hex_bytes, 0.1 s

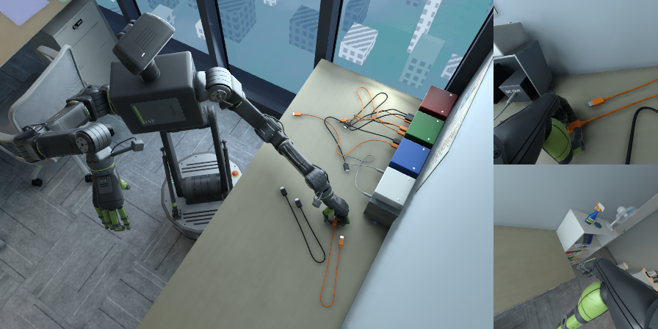R -413 1001 382, 0 100 0, 10 0 -99, 96, tips 15 -12 123, 21 106 124, 4 106 125, -13 107 122, -28 104 102. L 223 1528 481, -11 89 -44, -97 0 24, 4, tips 18 -32 106, 18 -59 108, 6 -44 72, -10 -40 64, -21 -39 58. Base. Camera 1526, -7 89 44, 100 8 0

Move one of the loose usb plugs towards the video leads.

8008008008008008000008008008008008008008008008008008008008008008008088047E57EE80C817FFF8057C87E180D8377E18008007F18008017F0800800800800800800
